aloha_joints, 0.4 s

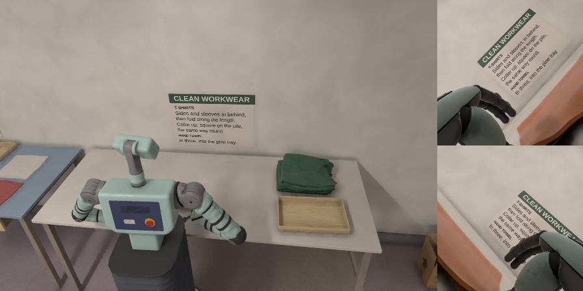R joints -4 44 -48 123 -50 -49 103, 361 -154 54, 67 15 -73, 71 17 69, 44, tips 13 11 104, 18 68 105, 4 68 105. L joints 19 42 -78 122 -35 -85 119, 353 95 52, 67 -12 -73, -72 13 -68, 44, tips 13 -11 104, 18 -68 106, 3 -68 105. Torso joints 292. Base. Camera -1114 -545 1449, 83 12 -55, 11 -99 -6
[0.333, 0.739, -1.353, 2.125, -0.605, -1.490, 2.078, 0.55, 0.013, -0.011, 0.104, 0.018, -0.068, 0.106, 0.003, -0.068, 0.105, -0.078, 0.773, -0.844, 2.154, -0.877, -0.853, 1.792, 0.55, 0.013, 0.011, 0.104, 0.018, 0.068, 0.105, 0.004, 0.068, 0.105, 0.292, 0.000, 0.000, 0.000]

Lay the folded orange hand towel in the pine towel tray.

[0.344, 0.766, -1.322, 2.266, -0.358, -1.532, 1.926, 0.56, 0.013, -0.010, 0.104, 0.018, -0.068, 0.106, 0.003, -0.068, 0.105, -0.043, 0.843, -0.853, 2.296, -0.490, -0.960, 1.568, 0.55, 0.013, 0.011, 0.104, 0.018, 0.068, 0.105, 0.004, 0.068, 0.105, 0.292, 0.000, 0.000, 0.000]
